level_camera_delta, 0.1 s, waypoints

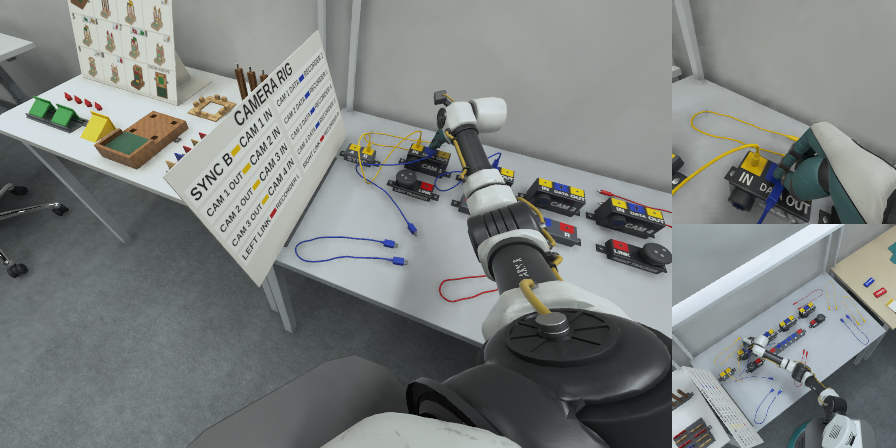R 298 540 702, -31 94 13, 37 0 93, 0, tips 8 47 120, 19 42 121, 6 45 69, -10 41 61, -22 40 56. Base. Head -29 50. Camera 1403, 2 80 60, 100 -3 0

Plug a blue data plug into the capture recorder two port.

R499499500501500501515t507479504i496527504m500500504r500500500l500500501 B500500500 E499500
